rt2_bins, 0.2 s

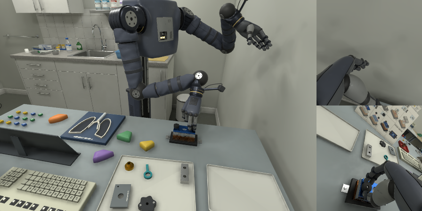R 430 -150 84, 0 0 -100, 31 -95 0, 19, tips 13 30 124, 24 62 125, 7 65 125, -10 43 56, -22 42 51. L 532 184 419, 60 -45 -66, -50 -86 13, 96, tips 15 12 123, 21 -106 124, 4 -106 125, -13 -107 122, -28 -104 102. Base. Camera 758 -741 535, -60 65 -46, 73 68 0

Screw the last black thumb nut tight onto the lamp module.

0 128 128 128 128 128 128 201 126 122 129 129 132 129 128 132 129 128 128 128 128 128 128 128 128 128 128 128 128 0 128 128 128 128 128 128 128 128 128 128 128 128 128 128 128 128 128 128
